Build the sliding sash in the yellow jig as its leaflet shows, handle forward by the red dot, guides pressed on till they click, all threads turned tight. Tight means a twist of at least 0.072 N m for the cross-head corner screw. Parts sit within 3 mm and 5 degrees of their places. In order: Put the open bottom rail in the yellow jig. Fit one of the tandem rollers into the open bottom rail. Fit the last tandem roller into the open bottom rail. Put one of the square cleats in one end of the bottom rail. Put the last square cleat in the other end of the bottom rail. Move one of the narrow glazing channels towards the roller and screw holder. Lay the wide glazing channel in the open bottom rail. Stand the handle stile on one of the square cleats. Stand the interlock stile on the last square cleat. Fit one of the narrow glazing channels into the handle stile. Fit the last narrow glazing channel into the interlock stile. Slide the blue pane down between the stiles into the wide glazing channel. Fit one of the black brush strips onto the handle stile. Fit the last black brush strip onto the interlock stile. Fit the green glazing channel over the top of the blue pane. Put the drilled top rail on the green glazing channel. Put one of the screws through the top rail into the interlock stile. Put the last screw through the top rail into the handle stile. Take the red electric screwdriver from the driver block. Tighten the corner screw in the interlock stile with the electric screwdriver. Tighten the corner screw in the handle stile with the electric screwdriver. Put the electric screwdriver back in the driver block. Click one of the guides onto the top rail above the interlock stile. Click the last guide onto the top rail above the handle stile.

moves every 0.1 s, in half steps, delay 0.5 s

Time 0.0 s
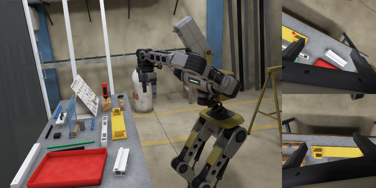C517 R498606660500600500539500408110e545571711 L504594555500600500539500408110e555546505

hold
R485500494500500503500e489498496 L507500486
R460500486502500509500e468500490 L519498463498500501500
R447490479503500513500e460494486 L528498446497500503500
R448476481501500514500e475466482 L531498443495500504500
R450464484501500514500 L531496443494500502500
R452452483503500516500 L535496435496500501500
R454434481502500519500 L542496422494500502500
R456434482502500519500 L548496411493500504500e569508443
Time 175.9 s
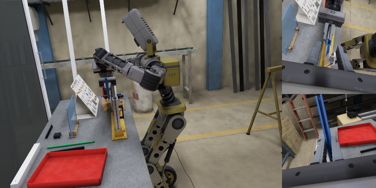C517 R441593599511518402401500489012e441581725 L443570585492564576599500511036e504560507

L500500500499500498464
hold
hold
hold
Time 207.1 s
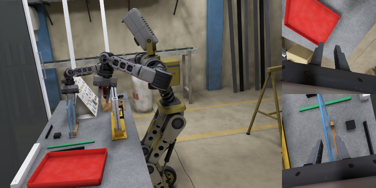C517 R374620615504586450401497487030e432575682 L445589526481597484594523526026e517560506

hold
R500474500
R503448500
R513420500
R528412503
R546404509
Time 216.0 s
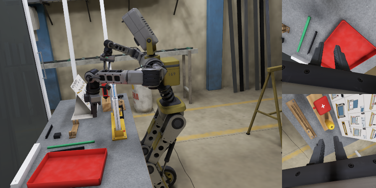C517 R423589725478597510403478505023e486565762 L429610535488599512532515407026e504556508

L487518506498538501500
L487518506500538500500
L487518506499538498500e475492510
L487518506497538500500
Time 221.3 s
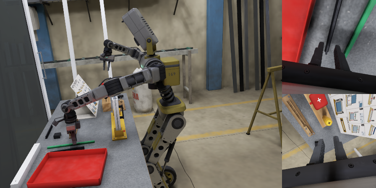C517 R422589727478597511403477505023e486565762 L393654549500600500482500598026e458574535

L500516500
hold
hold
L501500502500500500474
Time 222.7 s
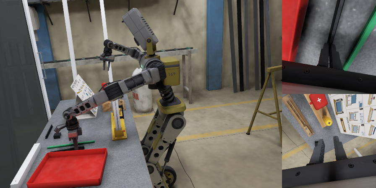C517 R422589727478597511403477505023e486565762 L393665550501600501482499598004e458580538

L537426511511476475500
L539426512512474474500e505470493
L539424512512474474500e505470493
L539424512512474474500e506476492
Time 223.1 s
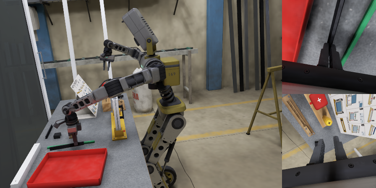C517 R422589727478597511403477505023e486565762 L395653550503600502478498598004e459572534

R502500496 L539426512514474473500e509478492
R503498472496496498500 L539424512515474474500
R506498441489490496500 L537422514515474474500
R510496411484486493500e463490486 L536422512517474476500
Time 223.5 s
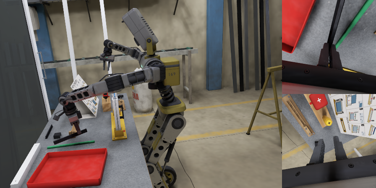C517 R422589727478597511403477505023e486565762 L403636553519597513460496592004e461565532

R512496395480484491500e454486481 L534422513518474478500
R512496386480482491500e447486476 L536422515520474481500
R514496385480482491500e446490475 L536422515522474482500
R514494385477482491500e446486469 L534422513523474481500
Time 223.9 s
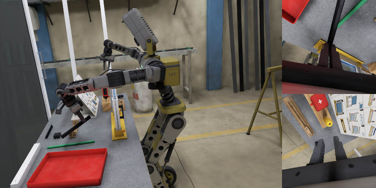C517 R423589722479597509402478503023e483565761 L411620555533590528442496581004e464561529

R515494386477482491500e445488465 L531422513524476482500
R515494386478480489500 L530422514523476484500
R515494386478480489500 L531424516523474484500
R512494386478482489500 L533426515526474484500
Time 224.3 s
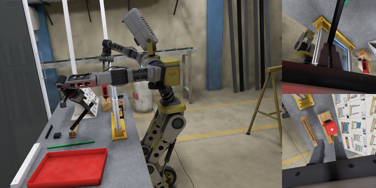C517 R425588699485599493401484493023e472562756 L419603558539579547427496568004e470557524

R515494386478482489500 L537432514527474486500e557498469
R517494388480482488500 L542442517525474487500
R516492391481482487500 L546450522525474490500
R516492396483484486500e453498433 L547462523524476491500
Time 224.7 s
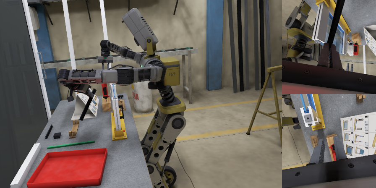C517 R429587675495597475402490481023e459560747 L426586561537565566415496552004e478556518

R514494403486484486500 L549474522525480492500e571546473
R510496424490488490500 L540484517519484495500e556554480
R506498451492492494500 L526492510513488497500e540540488
R504498471493496495500e493506488 L519496508509492498500e529528494
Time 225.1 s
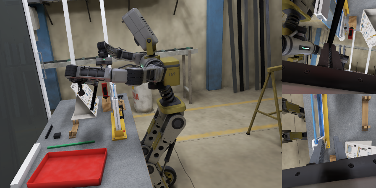C517 R432585650508592461405495469023e446561734 L434572565528547584406497533004e492557511

R504496473495496497500e490502482 L518498509507494499500e523522494
R504496471495494497500e493500488 L516498507507494499500e525522495
R504500471496496495500e489504478 L518500506507494499500e526522500
R504500473496496495500e492506484 L516498507507494499500e524524498
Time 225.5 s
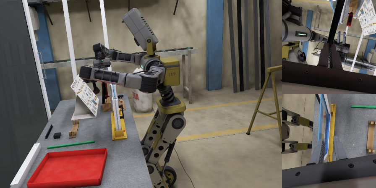C517 R435584631520587455408500460023e439561722 L444567569517532593402498519004e505566506

R504498473496496495500e491506476 L516498507507494499500e527520501
R504496473497496497500 L516498507507494499500e524520501
R504498473496496498500 L515498506507494499500e524518501
R504498476495496497500 L515498506506494498500e520520502
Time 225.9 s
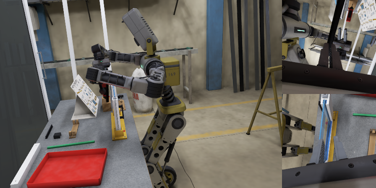C517 R435584625524584452410501456023e437561717 L448566571512527596401498513004e510571506

R504498476496496495500 L516498507504494499500e523522502
R504498476496496495500 L516498507506496501500e520518502
R504498476497496497500 L515498506507496499500e523518502
R504498476496496498500 L515498506507494499500e515528506
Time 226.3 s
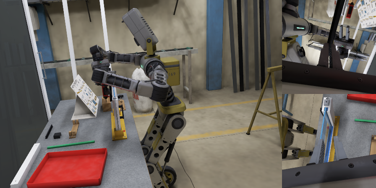C517 R436583619529582451411503454023e435562712 L451566572508522597400498508004e515575505

R504498476496496498500 L515498506504494499500
R502498475496496495500 L514498504506494498500
R506496451494492492500 L503496510513488500500
R513494422488486489500 L488496520520482502500e506576523
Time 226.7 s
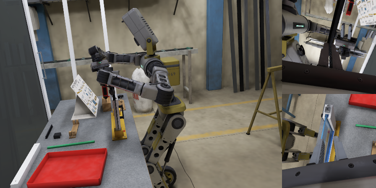C517 R437583614533580449413504451023e434563708 L455565574504518598400499504004e520579506

R514494419487486487500 L478502518518482500500e496574527
R509496436490490490500 L476512512513486500500e490560526
R505498465493494495500 L484512508507494499500e493538516
R503498487 L494506505503498500500
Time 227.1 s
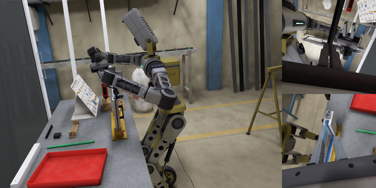C517 R438582608537577448415505448023e432564701 L457565575499512599400500499004e523589508

hold
L500500500
hold
L500504500
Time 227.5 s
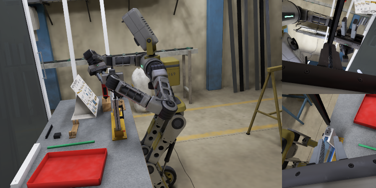C517 R440581593547570446421507439023e431566688 L453566579487501599401500487004e522602513

L501510502e499516508
L503516503e499526514
L501516502e499526514
L500510500e498516510
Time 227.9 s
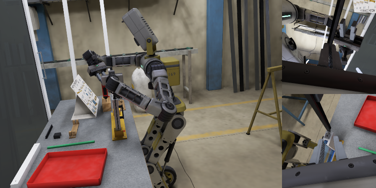C517 R440581592548570446421507439023e431567688 L453566579487500599401500487004e521602513

Le498506504
hold
hold
L500524500
